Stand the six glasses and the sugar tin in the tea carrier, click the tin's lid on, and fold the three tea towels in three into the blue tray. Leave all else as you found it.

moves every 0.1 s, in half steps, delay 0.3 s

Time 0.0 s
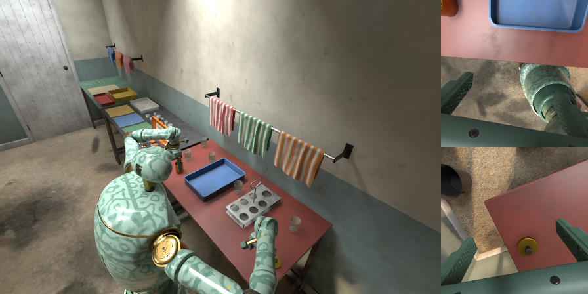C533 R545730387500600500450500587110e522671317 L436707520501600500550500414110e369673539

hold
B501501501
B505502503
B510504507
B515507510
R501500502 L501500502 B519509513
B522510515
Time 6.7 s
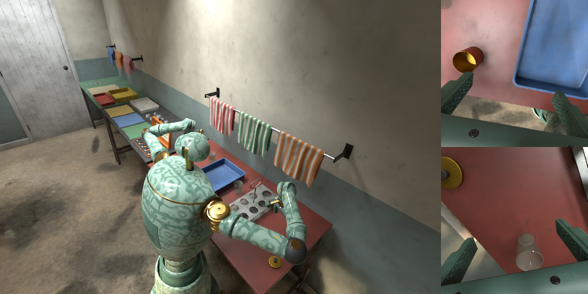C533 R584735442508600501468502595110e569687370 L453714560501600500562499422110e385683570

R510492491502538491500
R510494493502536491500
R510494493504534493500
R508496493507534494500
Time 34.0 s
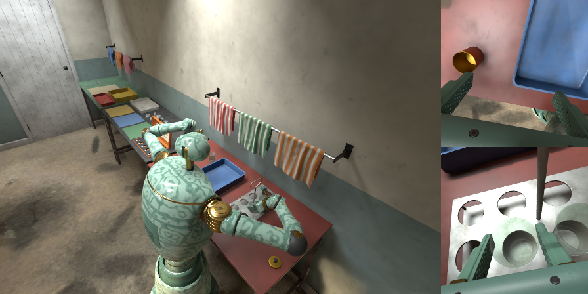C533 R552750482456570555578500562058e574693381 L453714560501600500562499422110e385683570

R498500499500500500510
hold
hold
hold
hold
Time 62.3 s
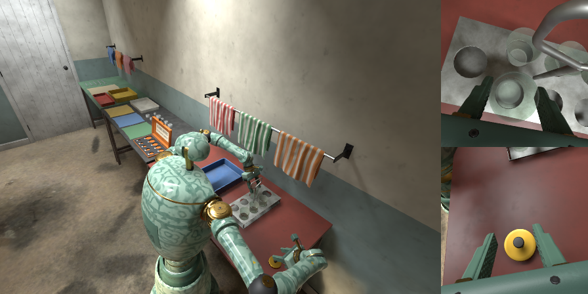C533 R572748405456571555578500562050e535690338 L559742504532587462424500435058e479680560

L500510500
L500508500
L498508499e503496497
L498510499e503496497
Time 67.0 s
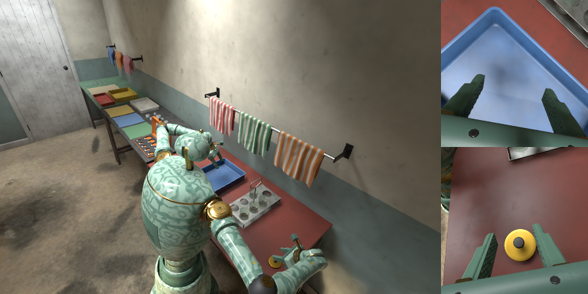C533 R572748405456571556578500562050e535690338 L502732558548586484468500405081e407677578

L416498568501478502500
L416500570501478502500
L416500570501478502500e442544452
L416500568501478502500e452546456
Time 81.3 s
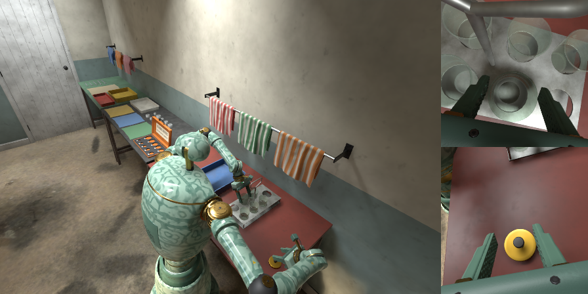C533 R572748405456571555578500562050e535690338 L543750492532587462424500435068e478675560

L485456519500498500500
L479454529500496500505
L469460544500492500500
L461470557500486500500
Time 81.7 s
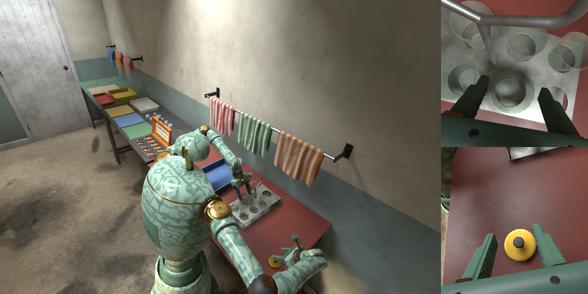C533 R572748405456571555578500562050e535690338 L542745494532587462424500435072e475672562

L452480570500482500500
L445486581500478500500e413484538
L439488583500478500500e404488534
L436490581500478500503e402496529
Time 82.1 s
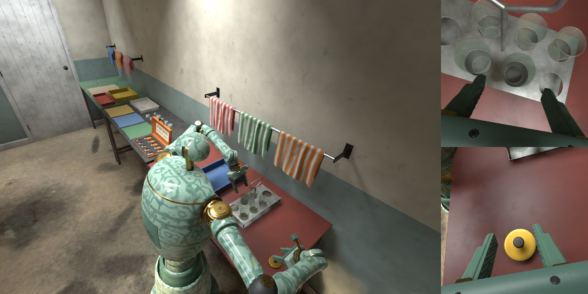C533 R572748405456571555578500562050e535690338 L536736503535587464428500430077e464667568

L434494580501478502500
L431496577501478502500
L428494573500478500500
L426494574500478500500
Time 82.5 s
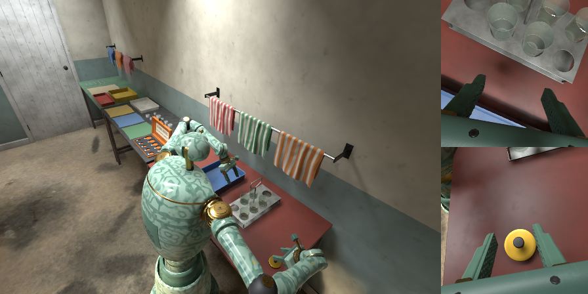C533 R572748405456571556578500562050e535690338 L524733520541586470441501420080e444664575

L426496574501478502500
L425496572501478502500
L425496572501478502500
L426496574501478502500
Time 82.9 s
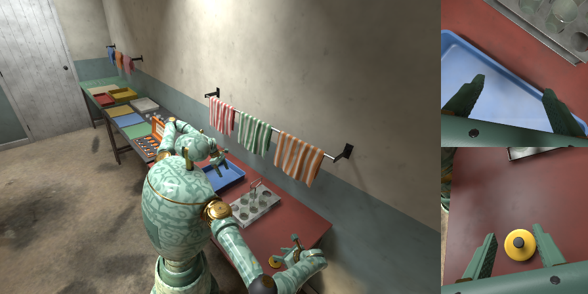C533 R572748405456571556578500562050e535690338 L509732536546586477454501411080e420669579

L426496576501478502500
L426496576501478502500
L426496574501478502500
L424496574501478502500
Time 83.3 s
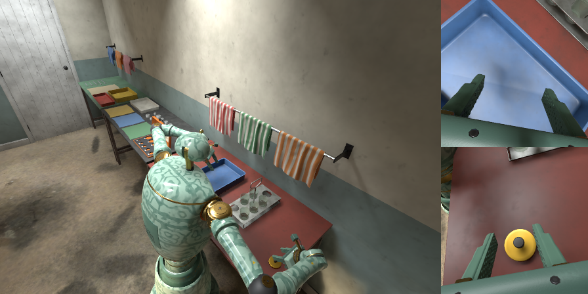C533 R572748405456571556578500562050e535690338 L494731552549586484469500405080e396679575

L424496576501478502500
L426496576501478502500
L424496574501478502500
L422498569501480502500e467536460
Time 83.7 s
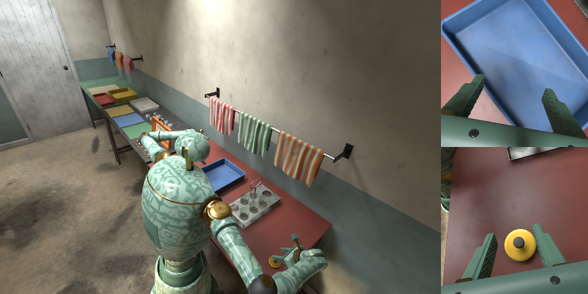C533 R572748405456571556578500562050e535690338 L478730568551586492485500401080e378692566

L415498558501482502500e468542455
L412500547501484502500e469538453
L405502532501486502500e467536445
L399504519501488502500e470534442
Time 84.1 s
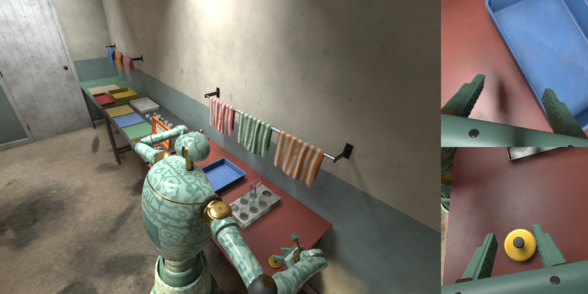C533 R572748405456571555578500562050e535690338 L462729583551586500500500400080e369701556

L398504513501490502500e469530438
L395506512499490502500e475522443
L395506512499490502500e477518444
L395506510501490502500e480512447
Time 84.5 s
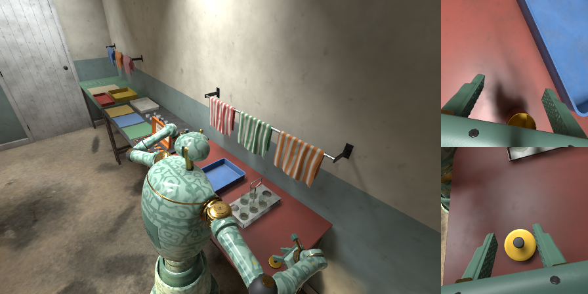C533 R572748405456571555578500562050e535690338 L442729590551586505510500400080e362709545

L395506510501492502500e485510455
L396506508501492502500e485504456
L401510502499492502500e488506458
L405514495499494502500e491506461
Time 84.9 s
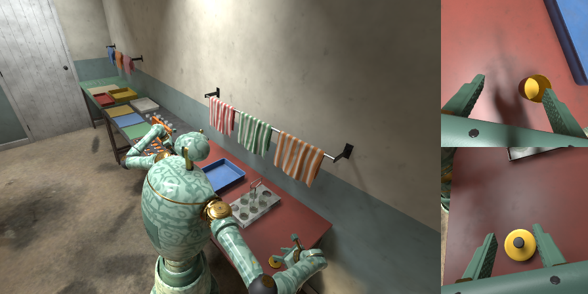C533 R572748405456571555578500562050e535690338 L420730593550586509517500401080e357714532

L412520484500496500500e491508457
L418526476e495514454
L429526473e498516457
L443524475e498510465
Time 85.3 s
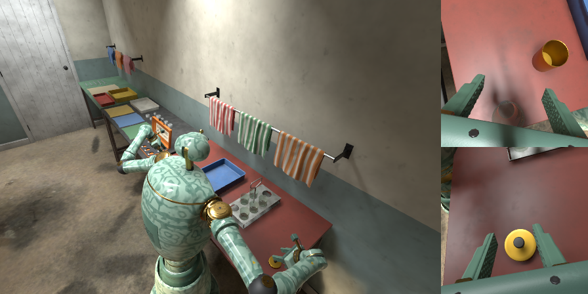C533 R572748405456571555578500562050e535690338 L400733593549586511522500402080e355716523

L459518481e500508477
L475510486
L488504493
hold
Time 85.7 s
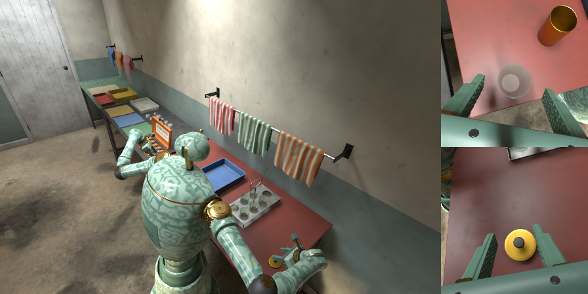C533 R572748405456571555578500562050e535690338 L385738588550586512523500403080e354718514

hold
hold
L500500500
L500502500500500500497
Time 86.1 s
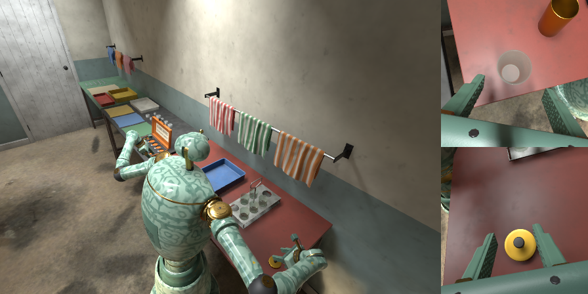C533 R572748405456571555578500562050e535690338 L381739586549586512523500403080e354719512

L504504501
L509510504
L516520506
L521528506499500502500
L528532509
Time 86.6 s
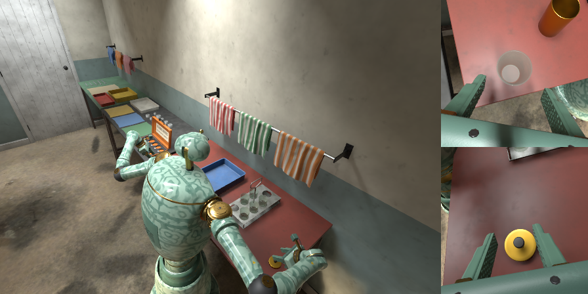C533 R572748405456571555578500562050e535690338 L382740586549586512523500403077e354720512

L531534507
L527530507e516530506
L523524506
L516516504
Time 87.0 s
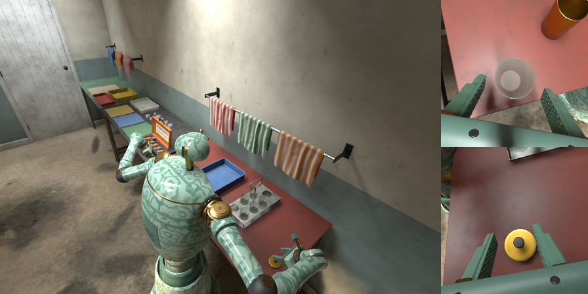C533 R572748405456571555578500562050e535690338 L387746588548587511523500403077e356723514

L509508502
hold
hold
L500500500
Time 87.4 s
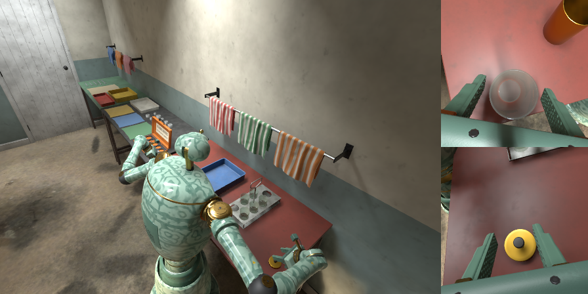C533 R572748405456571555578500562050e535690338 L391751589548587511523500403077e359728515

hold
L500500500500498500496
hold
L499500498500500500496
hold
L498500501500500500496
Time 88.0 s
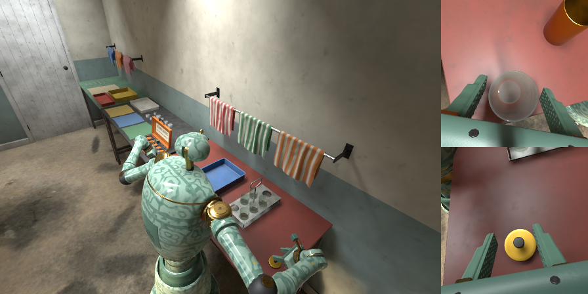C533 R572748405456571555578500562050e535690338 L391751589548587512524500403073e359728515

hold
L500498500500500500496
hold
L500498500500500500496
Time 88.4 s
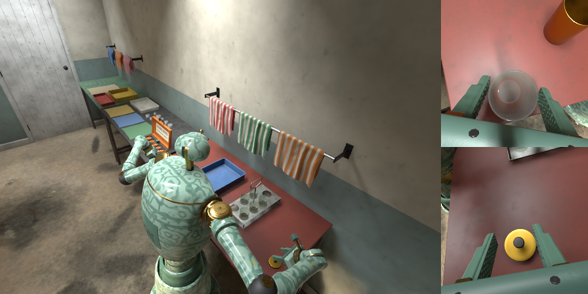C533 R572748405456571555578500562050e535690338 L391751589548587512524500403066e359728514

L500500500
L500500500500500500496
hold
hold
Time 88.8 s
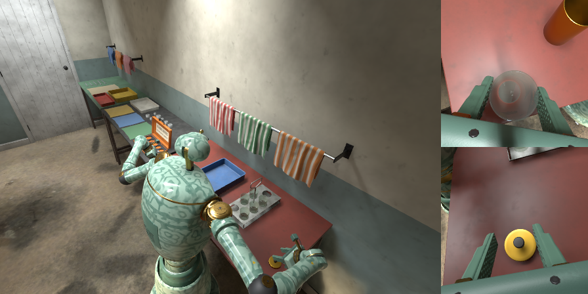C533 R572748405456571555578500562050e535690338 L391751589548587512524500403058e359728515

hold
L500492500500500500496
L502484501
L505470503
L506458505e489476514
L507444508e487466519
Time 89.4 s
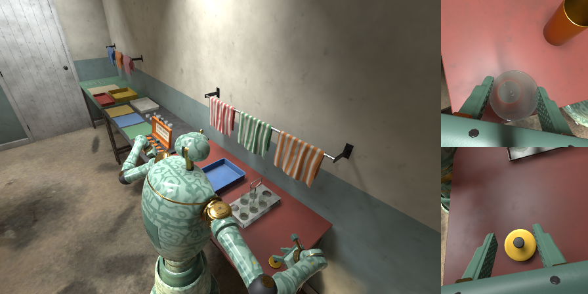C533 R572748405456571555578500562050e535690338 L391750589548587512524500403057e359728515

L511438509e486460523
L524440512500502500500e490462530
L539446513499504498500
L559456518499508498500
